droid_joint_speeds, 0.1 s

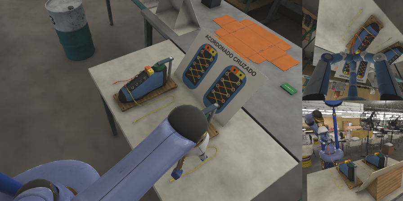R joints 85 38 98 92 -34 73 -82, 514 -112 302, 33 14 -93, -10 99 12, 0, tips 0 -6 134, 8 5 134, -7 5 133. Torso joints 460. Base. Camera 279 -277 856, 31 53 -79, 86 -50 0

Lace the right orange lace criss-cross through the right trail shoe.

[-0.14, 0.26, -0.32, 0.37, -0.36, -0.01, -0.61, 1.00, 0.000, 0.000, 0.000, 0.000, 0.000, 0.000, 0.000, 0.000, 0.000, 0.000, 0.000, 0.000, 0.00]
